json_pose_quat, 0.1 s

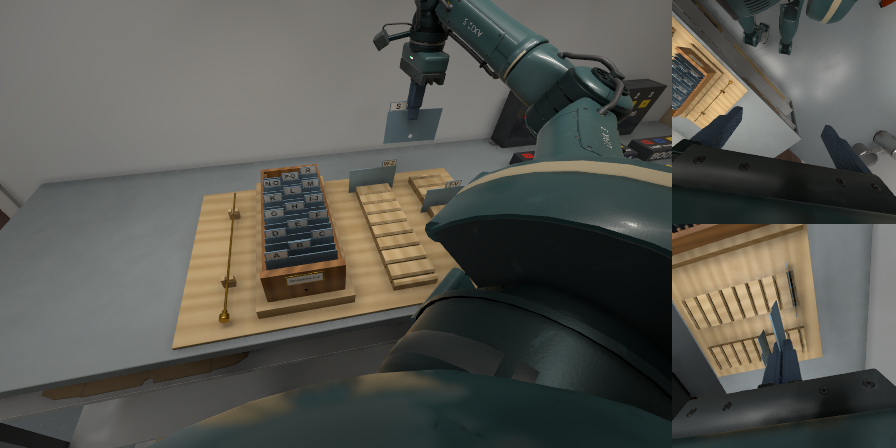R 388 -614 236, 1 1 -100, 81 -58 0, 1. L 311 167 513, 0 0 -100, 0 100 0, 110. Base. Head -46 44. Camera 86 -59 497, 49 -52 -70, -72 -69 0
{"right": {"position": [0.388, -0.614, 0.236], "rotation": [0.004, -0.889, -0.458, -0.008], "gripper": 0.001}, "left": {"position": [0.311, 0.167, 0.513], "rotation": [0.000, -0.001, 1.000, 0.001], "gripper": 0.110}, "base": [0.000, 0.000, 0.000], "head": [-0.808, 0.773]}

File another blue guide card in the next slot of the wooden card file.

{"right": {"position": [0.421, -0.569, 0.235], "rotation": [0.010, -0.889, -0.458, -0.015], "gripper": 0.000}}
